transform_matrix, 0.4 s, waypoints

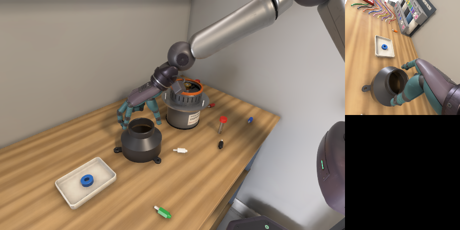R 630 197 109, 0 -2 -100, 69 72 -1, 96, tips 15 -9 124, 24 99 126, 6 103 125, -10 40 64, -21 39 59. Base. Camera 311 544 483, 42 -70 -58, -82 -56 8
matrix: -0.720 0.694 0.001 0.630 0.694 0.720 -0.017 0.197 -0.013 -0.011 -1.000 0.109; gripper: 0.096; thumb: 0.015 -0.009 0.124; index: 0.024 0.099 0.126; middle: 0.006 0.103 0.125; ring: -0.010 0.040 0.064; little: -0.021 0.039 0.059
base: 0.000 0.000 0.000

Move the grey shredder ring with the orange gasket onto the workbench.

matrix: -0.708 0.706 0.003 0.630 0.706 0.708 -0.017 0.193 -0.014 -0.010 -1.000 0.118; gripper: 0.094; thumb: 0.015 -0.005 0.124; index: 0.024 0.101 0.125; middle: 0.006 0.100 0.125; ring: -0.010 0.040 0.066
